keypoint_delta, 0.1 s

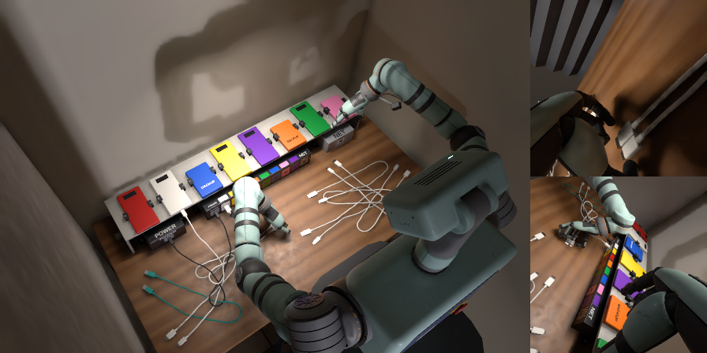R 276 1028 864, -3 100 8, -94 0 -34, 61, tips 13 -11 103, 13 89 104, 5 37 62. L 73 1270 631, 19 95 24, -79 0 61, 30, tips 12 -10 91, 13 -68 91, 5 -37 62. Base. Camera 2074, 2 84 54, 100 -2 0

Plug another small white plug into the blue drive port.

R500500500496500498505500501t500500500i501500500m500500500 L503478500503501498496501504t501499500i500501500m500500501 B500500500
